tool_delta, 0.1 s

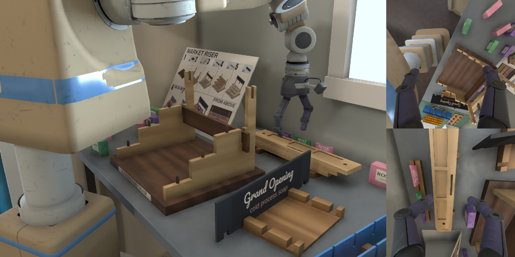R 256 331 918, -2 100 -1, -83 -2 -55, 70, tips 0 -43 146, 0 43 146. L -252 112 911, 0 100 0, 46 0 89, 126, tips 0 75 146, 0 -74 147. Base. Camera 436, -1 33 94, 100 4 0

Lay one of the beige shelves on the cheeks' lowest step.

R514481522502500500501t500500500i500500500 L500500500 B500500500
